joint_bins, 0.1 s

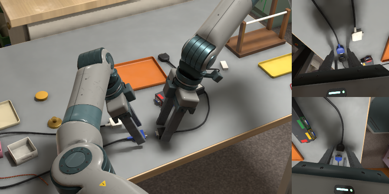R joints -46 119 19 137 66 -41 42, 462 -335 24, 26 17 -95, -55 83 -1, 54. L joints 79 -19 -84 52 98 -86 -77, 522 -294 29, -32 -21 -92, 55 -84 0, 54. Torso joints 626. Camera 183 463 860, 29 -70 -65, -92 -39 0

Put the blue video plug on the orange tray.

132 136 130 126 142 127 123 107 134 136 126 144 132 128 136 107 127
